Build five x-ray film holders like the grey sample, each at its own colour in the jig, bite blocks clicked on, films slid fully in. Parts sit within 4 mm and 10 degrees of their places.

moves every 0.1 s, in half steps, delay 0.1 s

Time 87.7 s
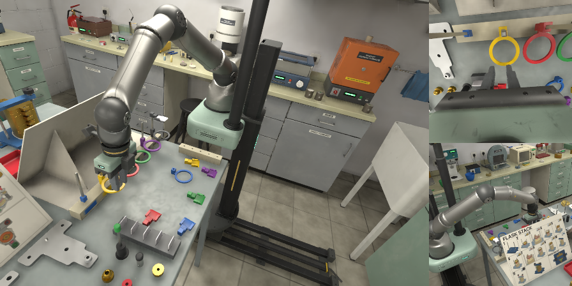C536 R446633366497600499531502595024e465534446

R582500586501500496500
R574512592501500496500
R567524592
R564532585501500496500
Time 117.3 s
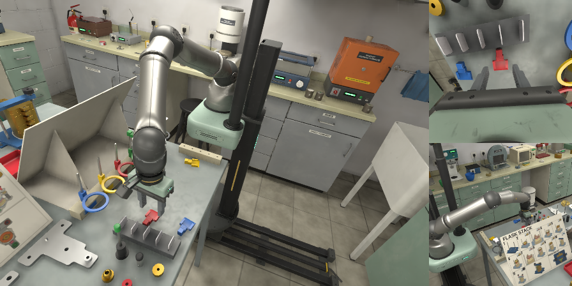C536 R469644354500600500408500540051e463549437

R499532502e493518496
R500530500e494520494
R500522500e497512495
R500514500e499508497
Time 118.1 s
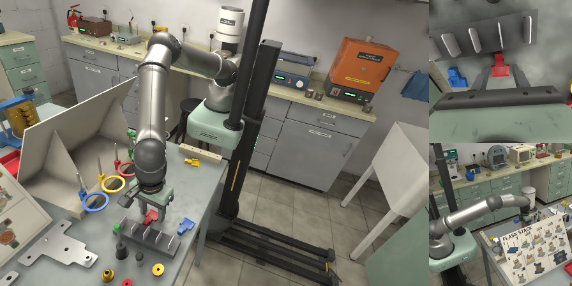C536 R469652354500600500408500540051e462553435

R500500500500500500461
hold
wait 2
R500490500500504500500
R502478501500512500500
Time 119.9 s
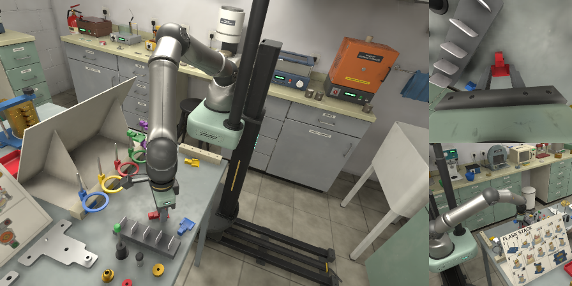C536 R475651356500600500459500591048e468546434

hold
hold
hold
R503484497
R504466495500500500476
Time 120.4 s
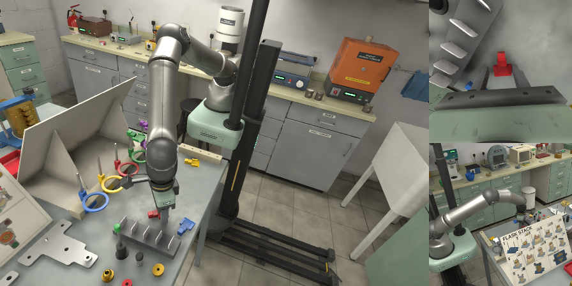C536 R475651357500600500459500591050e468546434

R499450489
R488444486
R471466487
R458496493
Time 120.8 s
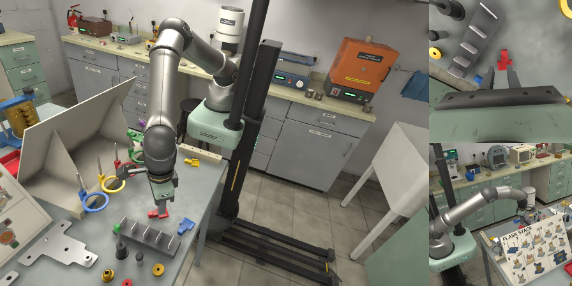C536 R473640354500600499459500591026e470542435

R462514501
R476516503
R489510503
R496504501
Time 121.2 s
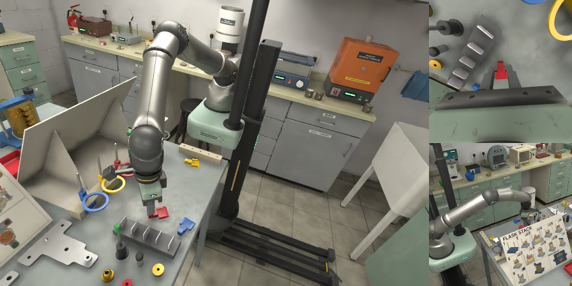C536 R467643354500600500459500591026e467545436

hold
hold
R500514500
R500528500
R500532500
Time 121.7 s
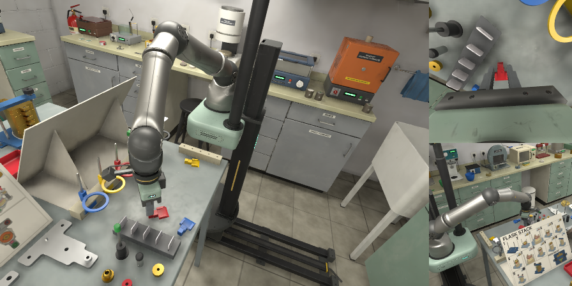C536 R466644354500600500459500591026e467546436

R500530500500502500500
R500522500
R500512500
hold
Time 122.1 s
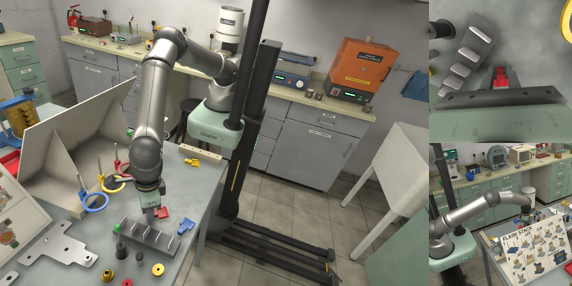C536 R466651354500600500460500592026e466549434

hold
R501500498500500500474
hold
R500500500
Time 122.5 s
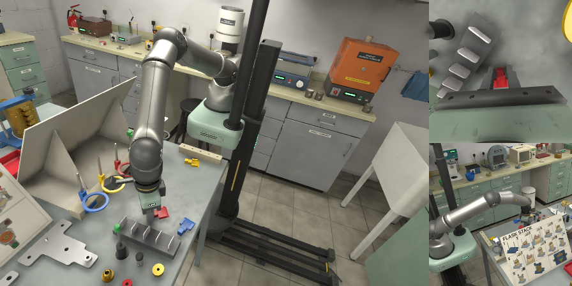C536 R466651354500600500460500592013e466549434

hold
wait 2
R500486500e496496505
R499468504e494486513
R491442514500508500500
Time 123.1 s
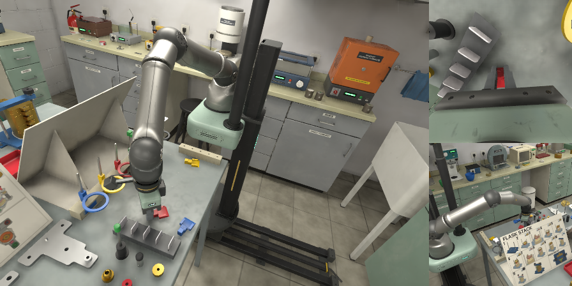C536 R466650354500600500460500592014e466549434

R484420524500516500500
R477414539500526500500
R469420553500536500500
R460428561501540503500
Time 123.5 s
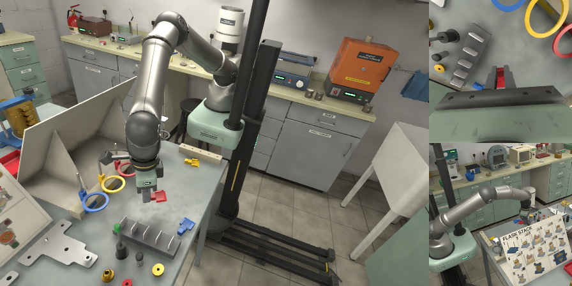C536 R463634359499600499471501596014e466537442

R455436563501544503500
R450446566502546501500
R442454570502544501500e499458558
R437464568500538500500e495466555
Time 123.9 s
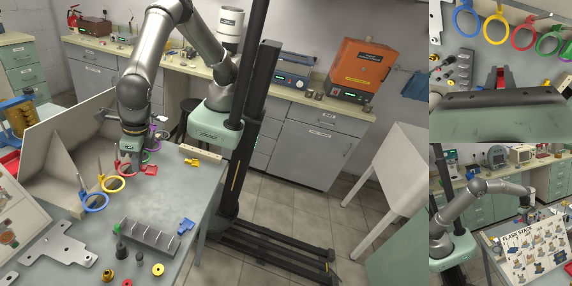C536 R453620374498600500504500600014e468523455

R432472564499534502500e495474549
R435484553501524503500
R441494540502514501500
R457500524
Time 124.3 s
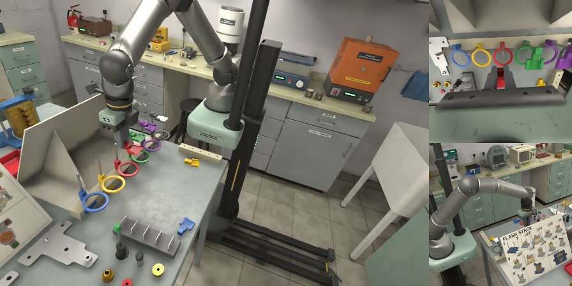C536 R439613388497600500529501596014e466517466

R473502513
R488502505
hold
hold
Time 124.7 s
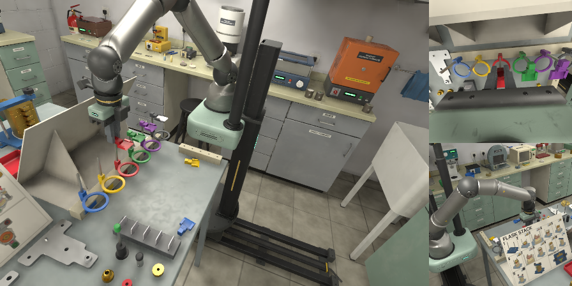C536 R432613391497600501532500595014e464518468

R501500498
hold
R501504498500502500500
R499508497
R498512499
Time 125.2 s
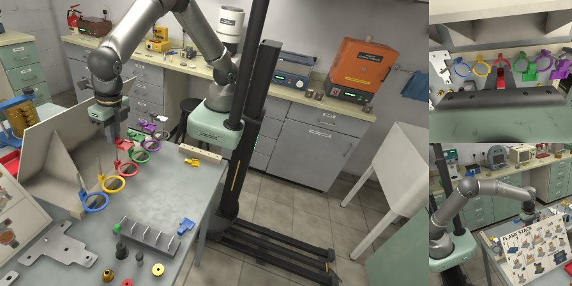C536 R432614391497600501532500595014e464518467

R497514501
R500508500
hold
hold
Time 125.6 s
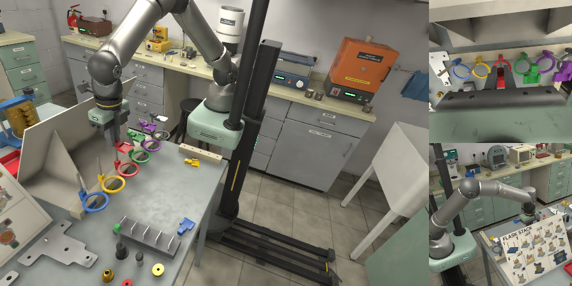C536 R432616391497600501532500595014e464519467

hold
R499506502
R499514502
R500518500
R500516500
